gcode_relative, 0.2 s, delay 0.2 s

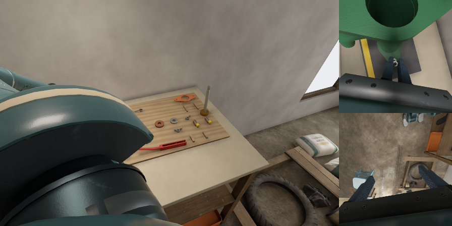R 357 -382 428, 0 0 -100, 0 100 0, 110. L -50 783 106, -39 33 -86, 64 77 0, 12. Base. Head 54 40. Camera 79 69 616, 45 62 -64, 81 -58 0

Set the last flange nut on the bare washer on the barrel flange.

T2 G91 G1 X0.5 Y-0.3 Z-0.3 A0.0 B0.0 C0.0 S8.1
